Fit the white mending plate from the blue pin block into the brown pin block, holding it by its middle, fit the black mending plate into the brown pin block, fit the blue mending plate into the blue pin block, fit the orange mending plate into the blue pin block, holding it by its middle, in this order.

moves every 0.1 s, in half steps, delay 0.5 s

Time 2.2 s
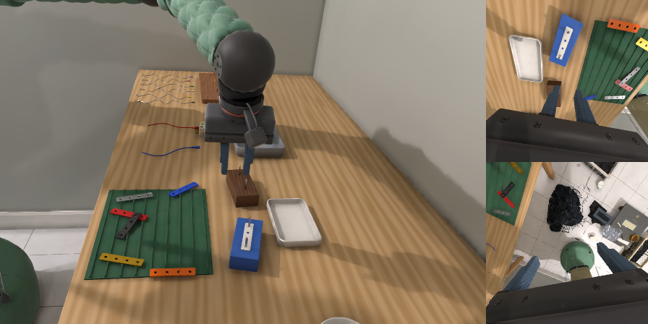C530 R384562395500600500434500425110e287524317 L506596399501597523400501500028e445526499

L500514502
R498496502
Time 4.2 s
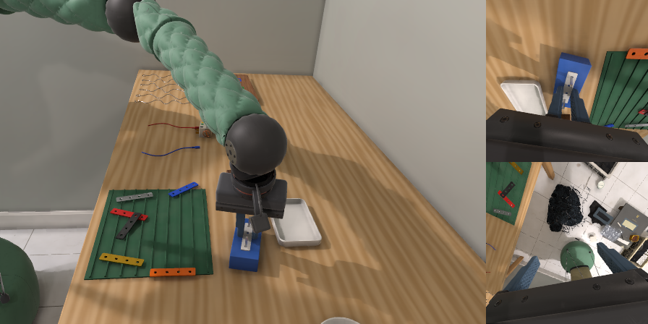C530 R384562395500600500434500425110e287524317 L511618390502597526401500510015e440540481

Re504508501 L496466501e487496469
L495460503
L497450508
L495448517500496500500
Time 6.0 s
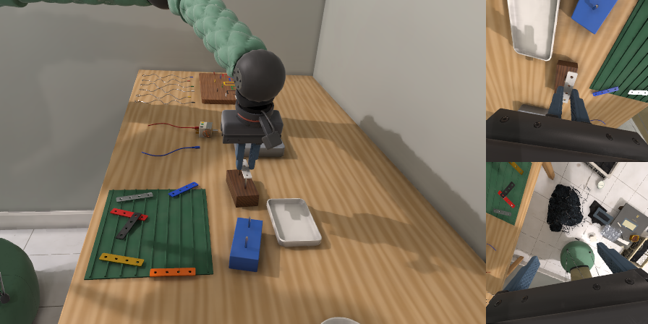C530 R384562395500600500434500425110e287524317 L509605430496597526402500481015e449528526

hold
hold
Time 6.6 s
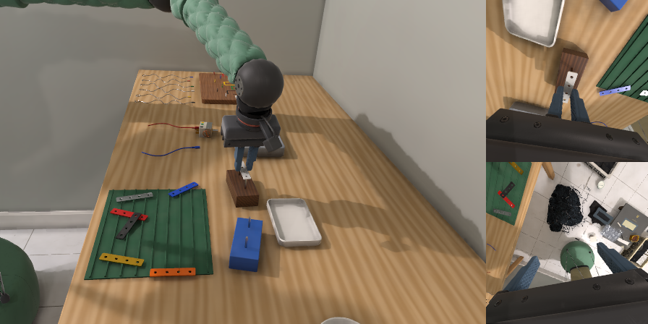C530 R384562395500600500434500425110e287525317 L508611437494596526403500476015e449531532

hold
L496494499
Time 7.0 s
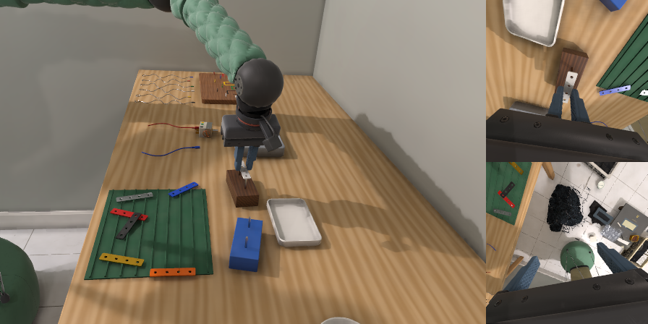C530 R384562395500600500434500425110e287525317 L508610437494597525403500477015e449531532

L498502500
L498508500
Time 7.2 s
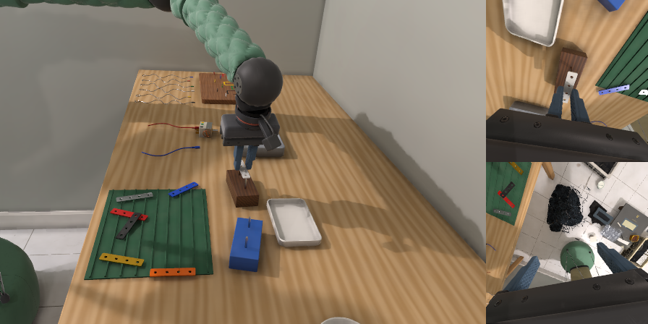C530 R384562395500600500434500425110e287525317 L508610437494597525403500477015e449531532

L498510502
L498510502
L498514502
L496520499e501516468
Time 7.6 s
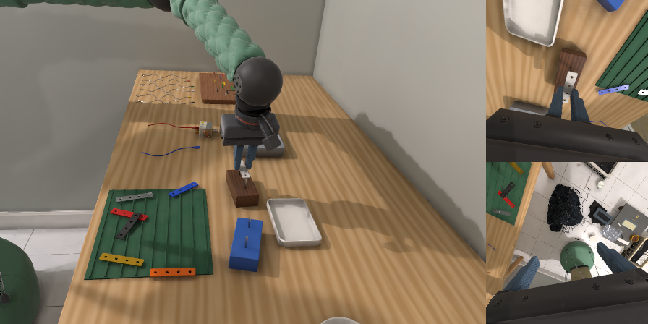C530 R384562395500600500434500425110e287525317 L508610437494597525403500477015e449530532

L496520499
L498516500500500500500
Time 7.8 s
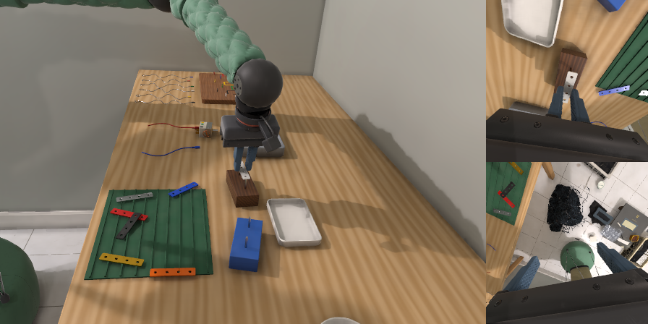C530 R384562395500600500434500425110e287525317 L508611437494596526403500477015e449531532

L498510502
R498496502 L498502500
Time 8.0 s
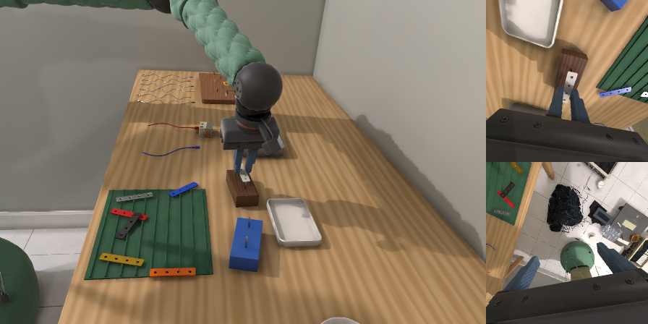C530 R384562395500600500434500425110e287525317 L508612437494596526403500477015e449532532

hold
L498496502
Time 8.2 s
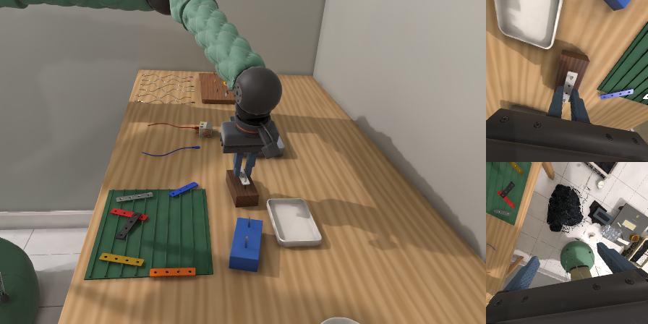C530 R384562395500600500434500425110e287524317 L508615437494596526403500477015e449533532

hold
hold
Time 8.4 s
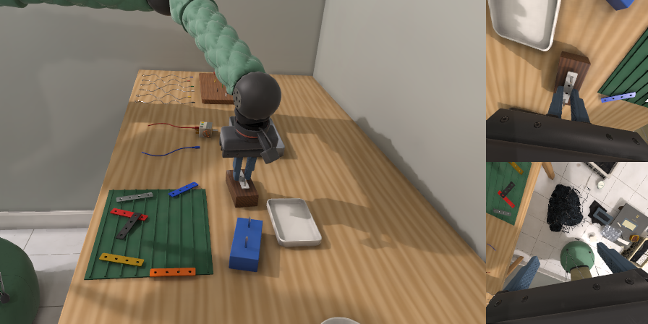C530 R384562395500600500434500425110e287524317 L508618437494596526403500477015e450534531

hold
hold
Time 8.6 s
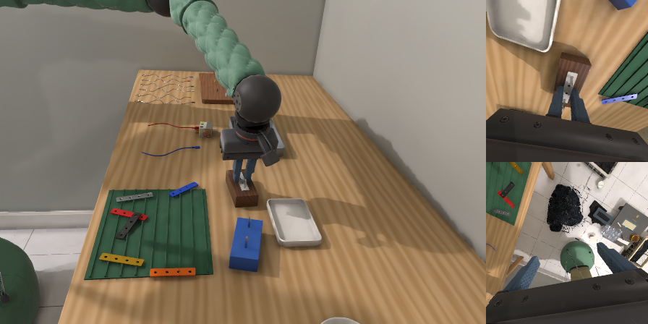C530 R384562395500600500434500425110e287524317 L508618437494596526403500477015e450534531

hold
L498496502
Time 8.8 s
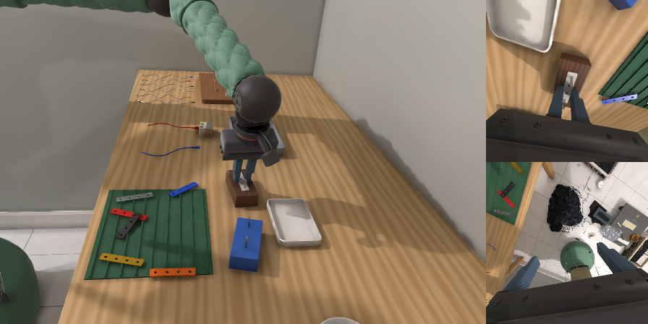C530 R384562395500600500434500425110e287524317 L508618437494596526403500477015e450534531

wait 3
L496496501500500500513
hold
hold
L498496500
L498490500
L498478500
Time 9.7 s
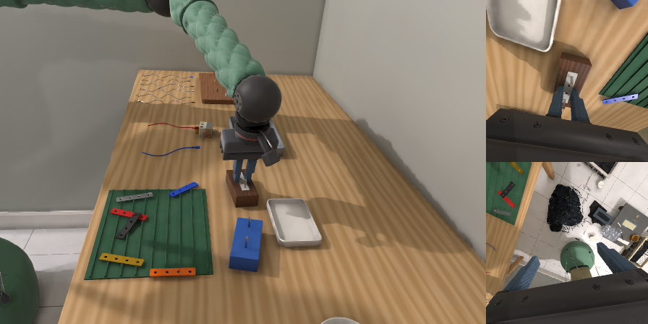C530 R384562395500600500434500425110e287524317 L508618437494596526403500477015e450534531

L492458497498502500500
L483436491496504497500
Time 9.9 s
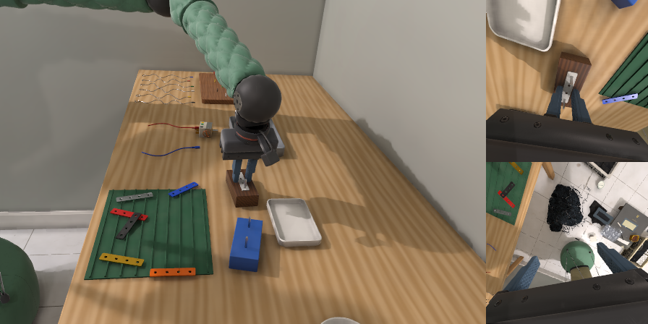C530 R384562395500600500434500425110e287524317 L508618437493596526403500477027e450534531

L461436478492510497500e498480500
L434458459486518496500e497486504
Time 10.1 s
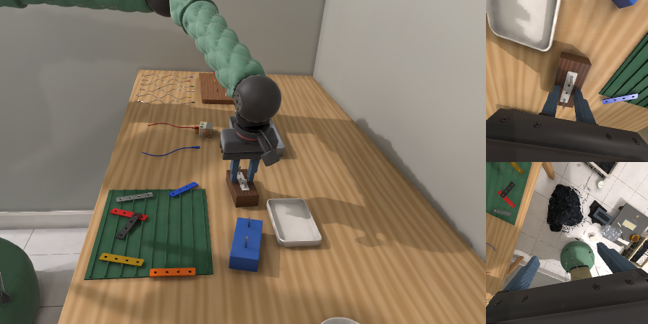C530 R384562395500600500434500425110e287524317 L508618437493596526403500477028e450534531

L416484446481522495500e499498504
L409498439479524495500e500508502
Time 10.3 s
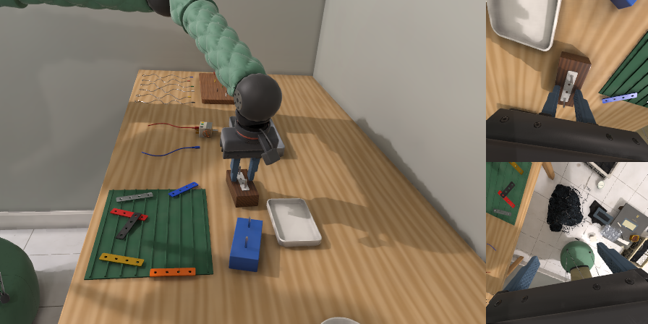C530 R384562395500600500434500425110e287524317 L508617437493596526403500477028e450533531

L407504436477526494500e502514498
L405510438477526494500e501520496
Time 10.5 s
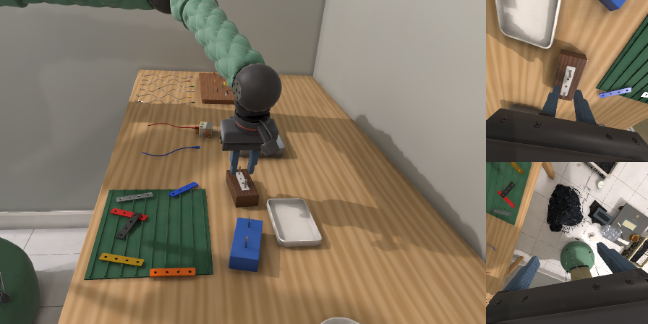C530 R384562395500600500434500425110e287524317 L507611437494597524402500478028e449531533

L405504438477526494500e501518494
L402508440477526492500e502524490
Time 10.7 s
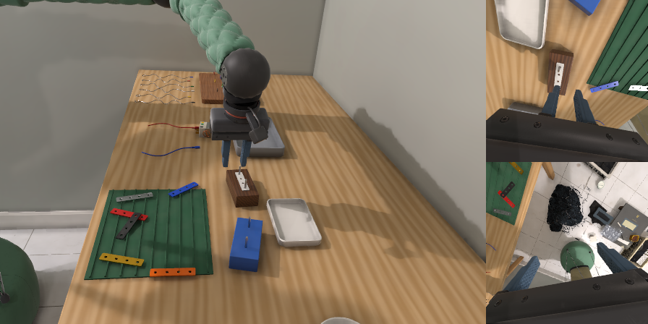C530 R384562395500600500434500425110e287525317 L501606433497598520401501484028e449528535

L409500439477526492500e501516484
L410510443479524495500e502520478
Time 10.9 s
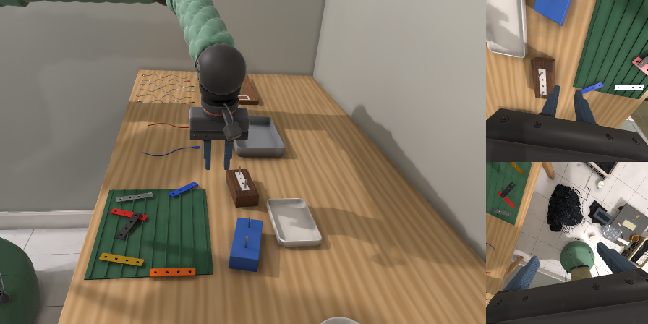C530 R384562395500600500434500425110e287524317 L492606426501599513400502492028e449528538

L423518451482520497500e502524478
L440520460484516497500
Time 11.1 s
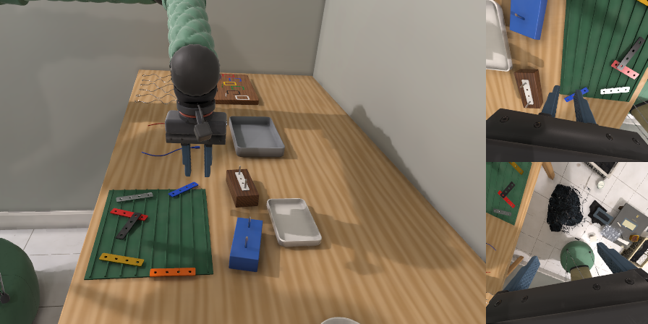C530 R384562395500600500434500425110e287525317 L480608418505600502400505503028e449530539

L459530477490510498500
L482524489
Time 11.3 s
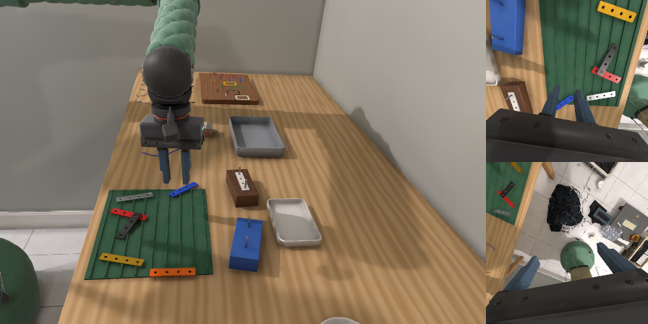C530 R384562395500600500434500425110e287524317 L473608413507600496401508510028e449530539

L492512497498502500500
L496504499
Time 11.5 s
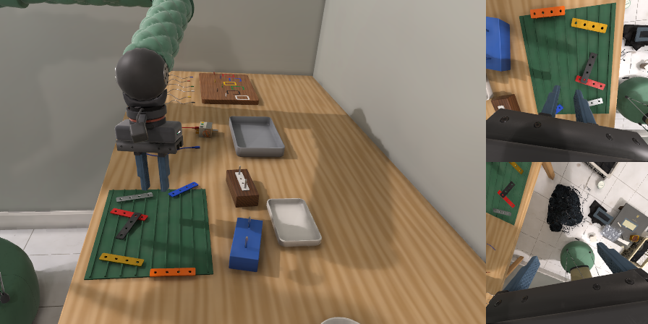C530 R384563395500600500434500425110e287525317 L464610407509599488402511518028e449531539

hold
hold
